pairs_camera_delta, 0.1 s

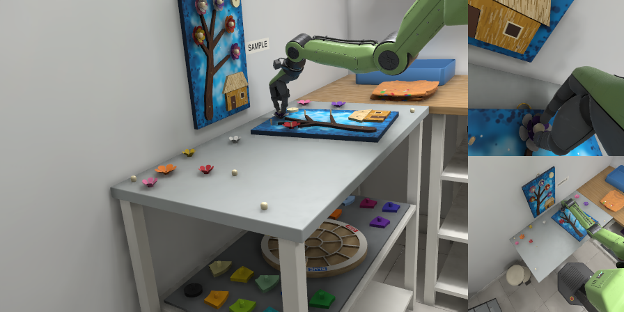R 151 -154 1450, 9 94 32, -45 -24 86, 5, tips 15 31 124, 16 60 125, 7 44 70, -10 40 63. Base. Camera 379, -10 -94 -32

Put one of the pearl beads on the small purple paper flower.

position x=-1 y=-3 z=-1 rotation rx=-0.1 ry=-0.1 rz=+0.0 grip=+8 thumb thumb_x=+0 thumb_y=-6 thumb_z=+0 index index_x=-1 index_y=+6 index_z=+0 middle middle_x=+0 middle_y=+0 middle_z=+0 ring ring_x=+0 ring_y=+0 ring_z=+0 | base forward=+0 left=+0 turn_left=+0.0
